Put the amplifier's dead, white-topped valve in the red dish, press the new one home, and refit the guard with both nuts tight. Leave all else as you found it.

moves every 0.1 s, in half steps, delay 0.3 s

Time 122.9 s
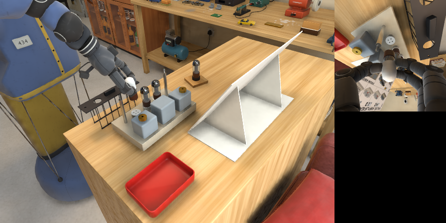C540 R464607415550585516470500595023t500473658i515519661m485517661e335510341

R512456462466468500500t500514494m500488493e500454526
R520498438452452500500t500515494m500487493e514468524
R526528420444440502500t500517493i500482490m500486492e524476524
R526542414442436506500t500518491i500481489m500484491e530482522
R524544416442434508500t500519491i500480488e536482526
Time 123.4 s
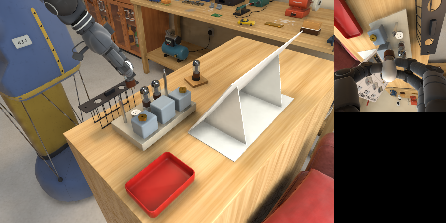C540 R467594407547588507449520584023t500473658i515519661m485517660e333499347

R524544416440432510500e540482528
R526544414440430514500e546484530
R526544412442432518500e550486532
R526548410442430522500e558488536
R526548410442430526500e562492538
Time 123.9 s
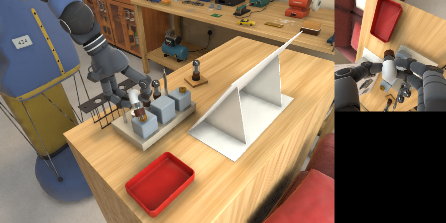C540 R474606382541590487411543519023t500473658i515519661m485517660e343493354

R524544418448436526500e558520516
R522538428454444524500e546552486
R516530442464458520500e536564474
R510520462476474514500e526556476
R506508484488488508500e516536484
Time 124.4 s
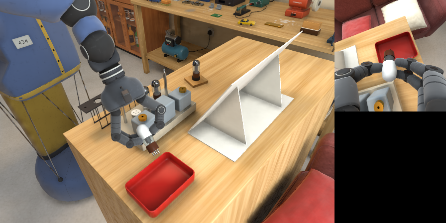C540 R480619358534588467416513447023t500473658i515519661m485517660e357496359

R502502498494496504500e510518494
Rt500517493i500481489m500486492
Rt500513495i500484491m500488494
hold
hold
